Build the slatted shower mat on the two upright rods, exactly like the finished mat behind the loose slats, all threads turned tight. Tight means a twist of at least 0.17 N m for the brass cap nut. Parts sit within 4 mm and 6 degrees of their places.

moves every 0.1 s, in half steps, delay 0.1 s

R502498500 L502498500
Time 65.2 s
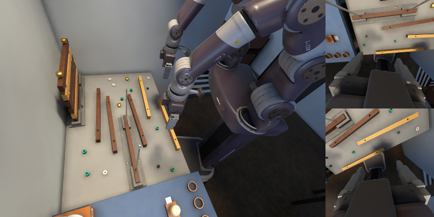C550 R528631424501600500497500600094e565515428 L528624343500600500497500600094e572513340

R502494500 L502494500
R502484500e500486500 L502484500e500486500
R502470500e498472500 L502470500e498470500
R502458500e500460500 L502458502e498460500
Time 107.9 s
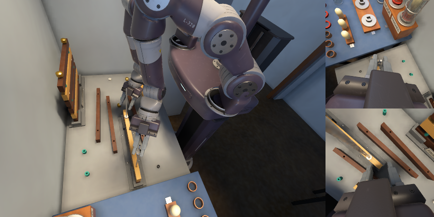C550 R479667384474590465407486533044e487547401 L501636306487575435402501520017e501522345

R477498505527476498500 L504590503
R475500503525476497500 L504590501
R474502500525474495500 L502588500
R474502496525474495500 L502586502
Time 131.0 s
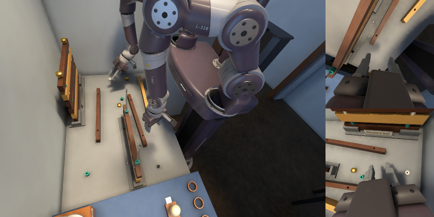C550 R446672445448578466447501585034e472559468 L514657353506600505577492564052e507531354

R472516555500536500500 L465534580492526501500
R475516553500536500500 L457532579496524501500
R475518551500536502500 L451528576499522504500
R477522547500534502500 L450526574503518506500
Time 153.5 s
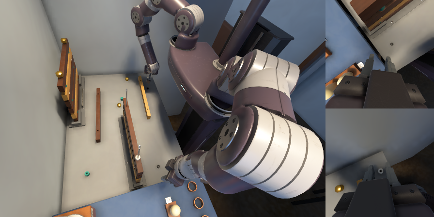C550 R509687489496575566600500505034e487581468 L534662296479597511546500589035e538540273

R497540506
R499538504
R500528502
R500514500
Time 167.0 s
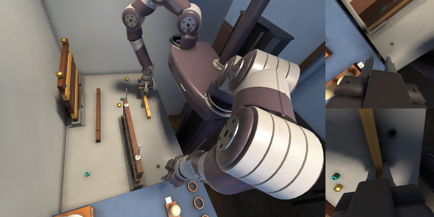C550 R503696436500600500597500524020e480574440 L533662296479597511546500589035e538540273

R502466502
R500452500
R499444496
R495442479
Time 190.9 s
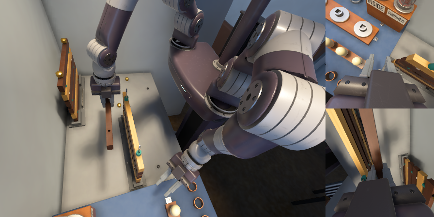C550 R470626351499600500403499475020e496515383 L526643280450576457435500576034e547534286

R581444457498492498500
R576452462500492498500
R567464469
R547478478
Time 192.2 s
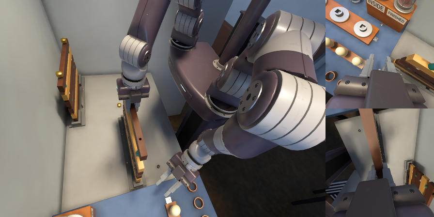C550 R493614340500600500405500469020e514505381 L526643280450576457435500576034e547534286

R501510504
R501510504
R502508502495500503500
R502510502493500505500
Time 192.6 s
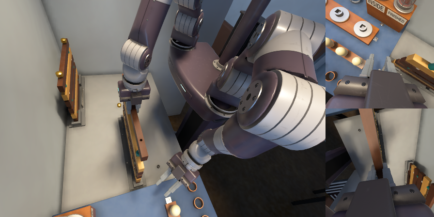C550 R493617340500600500405500469020e514506380 L526643280450576457435500576034e547534286

R503524506495500503500
R505538507
R502544502502500498500
R498544500507500495500
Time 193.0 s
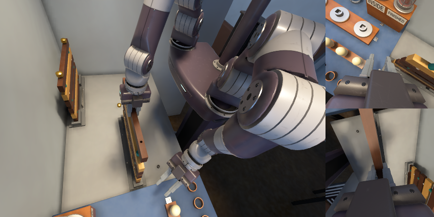C550 R494624341498600498405497469020e512510377 L526643280450575457435500576034e547534286

R500532500
R502518502500500500515
R501508504
hold
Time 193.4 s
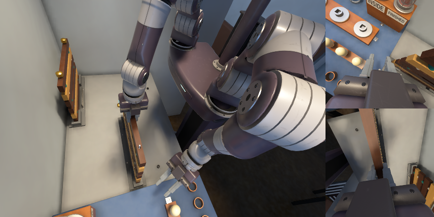C550 R493631340500600500405500470035e510515374 L525643279450576457435500576034e547534286

hold
hold
hold
R502482502
R502466502
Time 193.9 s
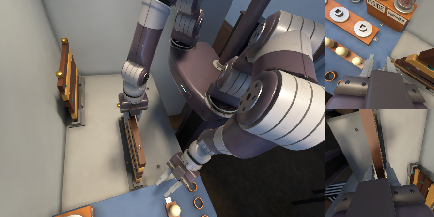C550 R493631340499600500405500470035e510515374 L526643279450576457435500576034e547534286

R501454504
R497448510500502500497
R482454528498508500500
R465464550500516500500
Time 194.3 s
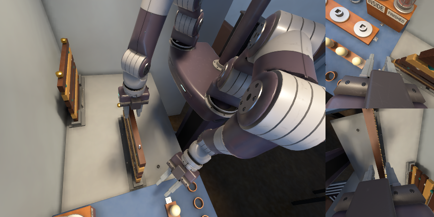C550 R492620342499600500404499471032e512507380 L526643280450575457435500576034e547534286

R452474570502522500500
R446482585502528498500
R450488586502532498500
R457492579500534502500
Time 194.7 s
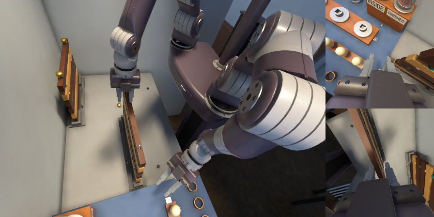C550 R483615355500600500401500486032e508503388 L526643280450575457435500576034e547534286

R467494566497536506500
R474496557495536507500
R479498550493536507500
R482496544491534507500
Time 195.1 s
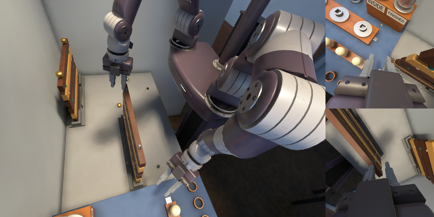C550 R475614369497600497401497512032e504499397 L526643280450575457435500576034e547534286

R484498540491534509500
R489500539491534509500
R491500537491534507500e496490518
R491502537491534507500e494492515
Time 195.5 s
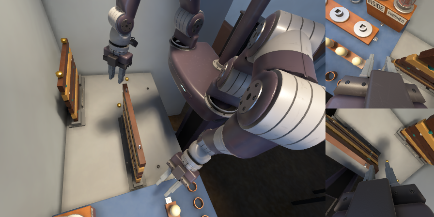C550 R471614379489599491409494542032e504496404 L526643280450575457435500576034e547534286

R493504537493534505500e494498515
R495508540493534505500e494502515
R495510540491534505500 L502498502
R499514538492536503500
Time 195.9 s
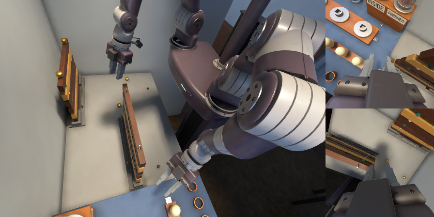C550 R469616386483598489422493562032e503496407 L526643280450575457435500576034e547534286

R501520536492536501500
R503524537494534501500e485514510
R505528535496534499500e485520506 Le500500500
R508532531496536499500
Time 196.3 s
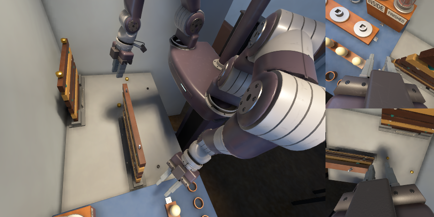C550 R469621394478597489445497583032e499499409 L526643280450576457435500576034e547534286

R512536528496536499500
R515540524496536499500
R515544520496536499500
R516546518496534499500
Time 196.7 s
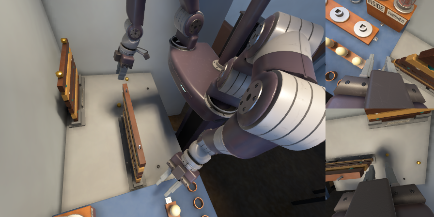C550 R471628399477597493467499594032e494504408 L526643280450575457435500576034e547534286

R518548519498534500500
R518550517498536500500
R518552515500536502500
R520554515501536504500
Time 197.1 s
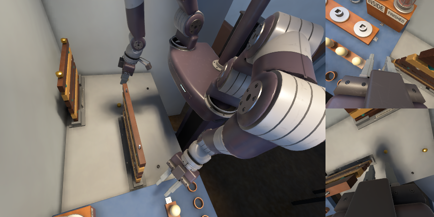C550 R474640402476597497494501600032e487515404 L526643280450575457435500576034e547534286

R520556515501536506500
R520556515503534508500
R520558517504532513500
R519562521504532515500
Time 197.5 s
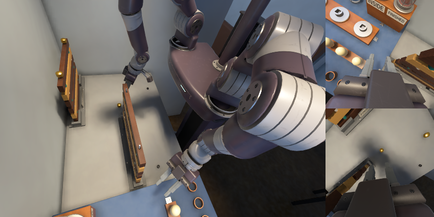C550 R479654406471595508525499597032e483534392 L526643280450576457435500576034e547534286

R521570523504530517500
R520576529505526519500
R517572535506522515500
R513562538505520509500
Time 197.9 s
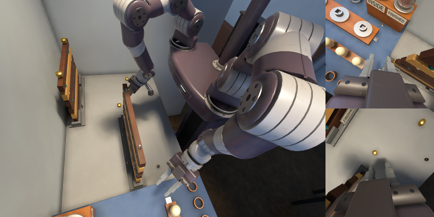C550 R482668411463591518544500590032e484552384 L526643280450576457435500576034e547534286

R508544533501514504500
R505524523500508502500
R502508512500504500500e508504515
R501500504500502500500
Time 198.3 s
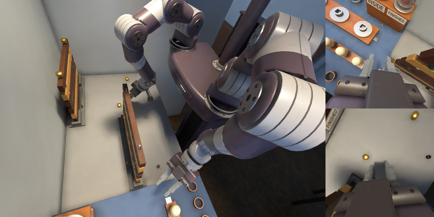C550 R484679417461589525554500584032e485565385 L526643280450576457435500576034e547534286

R502498500
hold
B500499500
B496492500
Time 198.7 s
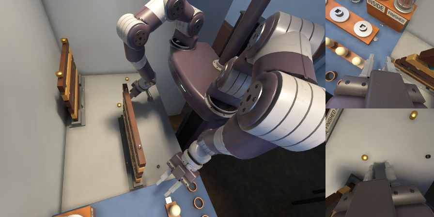C550 R484679417461589525554500584032e485565386 L526643280450575457435500576034e547534286

B490479500
B483466501
B479457501
B477453501
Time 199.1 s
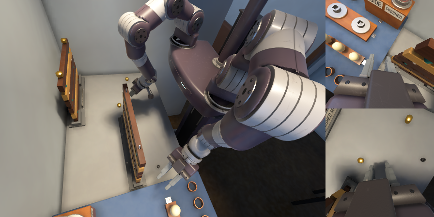C550 R485679426461589526554499584032e486565395 L527644288450576457435500576034e548534295

B478455501
B482463501
B488475501
B494490500
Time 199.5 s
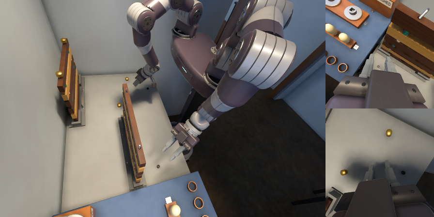C550 R488679449461589525554500584032e490565416 L531643311450575456434500575034e552534316

hold
hold
hold
hold
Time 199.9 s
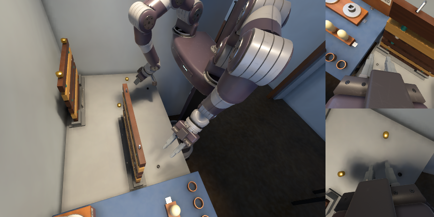C550 R489679450461589525554500584032e491565419 L531643312451576457434500575034e553534319

hold
hold
hold
hold
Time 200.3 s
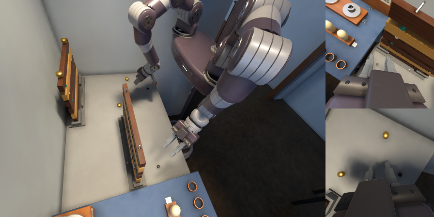C550 R489679451461589525554500584032e490565419 L531643313451575457434500575034e552534319

R509498505504502499500 L500510502502502500500
R518498513507506497500 L497524508502504498500
R522500515510516499500 L495548509504512499500
R522502517512524502500 L492570511506520499500
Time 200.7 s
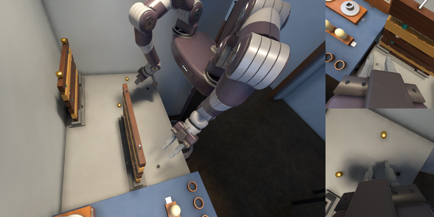C550 R491679452463588528556497583032e492565417 L531646313450576458435500576034e552537318

R522502515510530501500 L495582509504526499500
R520502515510534503500 L494588511502528500500
R520502515507534505500 L494590511500530502500
R518502513505534505500 L494586511497530504500
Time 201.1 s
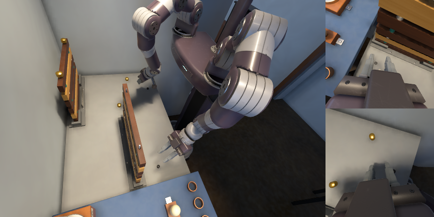C550 R495679455469585543573492568032e496567411 L529664315444578471451497587034e555555312

R518504513505536505500 L497574510495524503500
R520504513505536505500 L499560508496516501500
R519504511503534505500 L499540506496510501500
R519504511503534505500 L499522504
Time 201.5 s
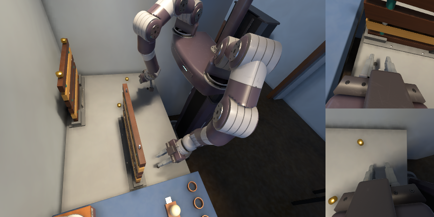C550 R499680457479582554589493546032e496568409 L527682316438576480467499595034e560572310

R520504513505534505500 L502508502
R521504511505534505500
R519504509505534505500
R519506509505534505500
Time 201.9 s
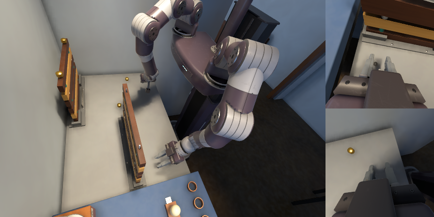C550 R504681459491579560598495520032e495570408 L527685316437575480469500595034e560576310

R519506509505534505500
R517508508503534505500
R515510508504532503500
R515510508504526503500
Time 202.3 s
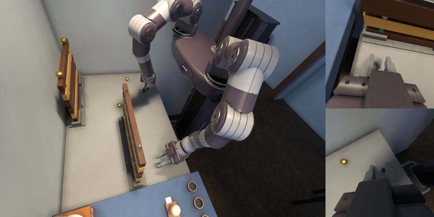C550 R507683460505577564600499494032e491573410 L527685316437575480469500595034e560576310

R513510506502516500500
R509510505500508500500
R505506505500504500500
R504502503
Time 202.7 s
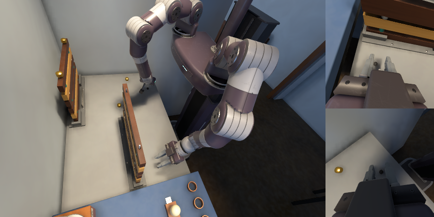C550 R510686461513575564598500480032e489576412 L527685316437575480469500595034e560576310

hold
hold
R499518504 L503520496
R497538504 L505540493
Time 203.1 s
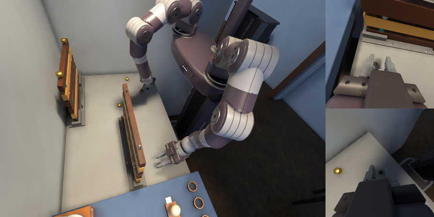C550 R510688461514575564598500479032e489578412 L528687316437575480469500595034e561578311

R496544501 L507544495
R498540502 L505540497
R500528502 L504530501
R500516502 L502516502
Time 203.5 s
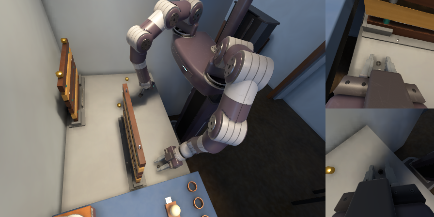C550 R510696461514575565598500479032e490585413 L528696314437575480469500595034e562585311

hold
L502500502
R502500500
R502500500500500500479 L502498502500500500477
hold
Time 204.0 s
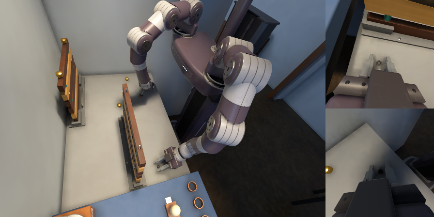C550 R509697461514575564598500479032e490587414 L528697314437575480469500595034e562587312

hold
hold
hold
R502498502500500500494 L500498502500500500495
R502498502500500500504 L500498502500500500504
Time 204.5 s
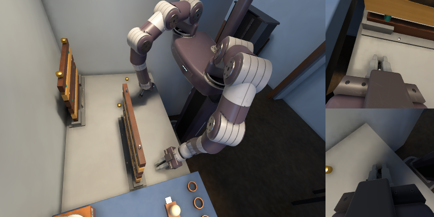C550 R509697461514575564598500479015e490587414 L528697315437575480469500595015e562587312

hold
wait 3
R500486502 L502482502
R500468502 L502464502
R502444502 L500440500
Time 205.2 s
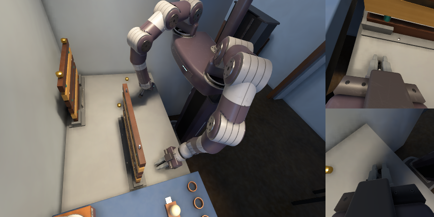C550 R509696461514575564598500479015e490586414 L528696315438575480469500595015e562586311

R498424498500496500500 L498418500500502500500
R492416483500486500500 L492402499500504500500
R486416468502474498500 L484396496498506502500
R482426459504468499500 L480394495499508504500
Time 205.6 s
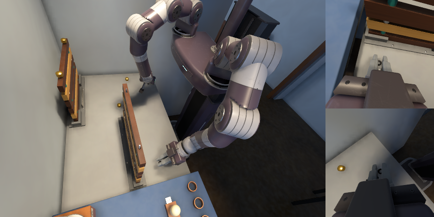C550 R508681459510576564599500484015e490570410 L528679314438576480470500595015e561569309

R480438457504464501500 L478394495504506503500
R480446457502464500500 L478394499510504499500
R478450454502464498500 L480394501516502500500
R476450452502464498500 L482394499514500498500
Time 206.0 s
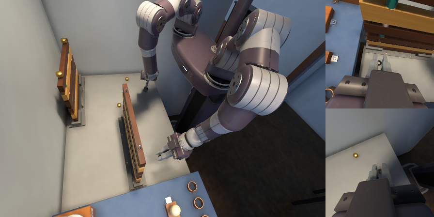C550 R504665448491575566599500514015e503553399 L523653313438577486474496596015e557538313

R473446448502464500500 L480394499513500496500
R470438443502464500500 L472396496507502497500
R466434439502464498500 L465400493502504500500
R465430434500462498500 L451406489496508501500
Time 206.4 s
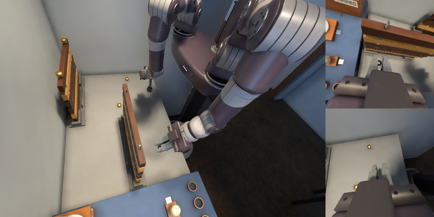C550 R498654437476574562593499537015e510543397 L519633313440579491473490596015e555519321

R463428432498462500500 L437416485492512503500
R465432430498464500500 L432432484487514506500
R470438429500464498500 L435450485487514508500
R476442430500464498500 L455472488491510507500
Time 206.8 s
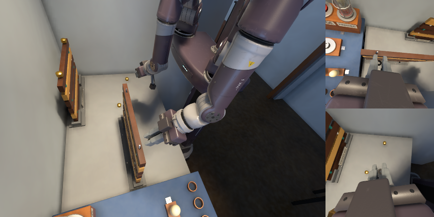C550 R491639422460575552579498562015e517527399 L506615310438578491481496598015e552504332

R480444430500464498500 L475492494495506505500
R483448431502464498500 L490500499
R485452433502464498500
R487454434502464498500
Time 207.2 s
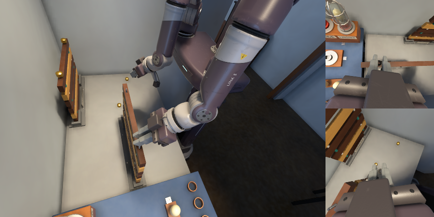C550 R486627406449576540558496581015e522518402 L499612307435575491486499599015e549504333

R488456430502464498500 L499496504
R487456421502466500500
R488456415497468504500 L502498502
R491462418493476505500
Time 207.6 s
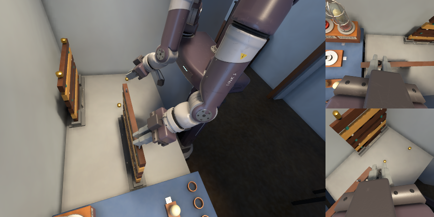C550 R482616387440576525531494595015e527512405 L499612307435575491486499599015e549504333

R494472428491484505500
R497490453493490503500
R497504475496496501500
R499506492
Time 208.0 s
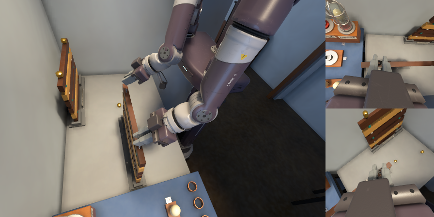C550 R481612374436575515521499598015e529512404 L499612307435575491486499599015e549504333

hold
hold
hold
hold
R499512504 L504514499
